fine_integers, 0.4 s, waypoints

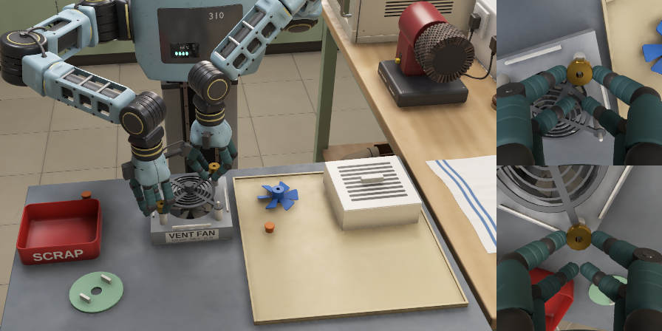R 509 -135 96, 0 0 -100, 91 41 0, 21, tips 19 -19 131, 19 19 131, -19 8 128, -19 -8 128. L 405 -6 94, 0 0 -100, 30 95 0, 22, tips 18 19 131, 19 -19 131, -19 -12 129, -19 10 129. Base. Camera 1542 -82 977, -79 11 -61, 13 99 0
50862,-13542,9571,17004,26384,4,2098,1910,-1867,13101,1857,1851,13095,-1857,846,12780,-1857,-817,12789,40497,-582,9439,4826,31031,-20,2186,1844,1911,13139,1857,-1895,13079,-1857,-1214,12913,-1857,1027,12888,0,0,0

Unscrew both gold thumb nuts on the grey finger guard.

49021,-13445,9507,27878,14473,-26,3670,1909,-2627,13088,1857,2627,13095,-1857,2413,13038,-1857,-2429,13047,39171,-1927,9444,19602,24482,-21,3652,1845,2738,13042,1857,-2524,13080,-1857,-2340,13065,-1857,2307,13041,-16,4,0
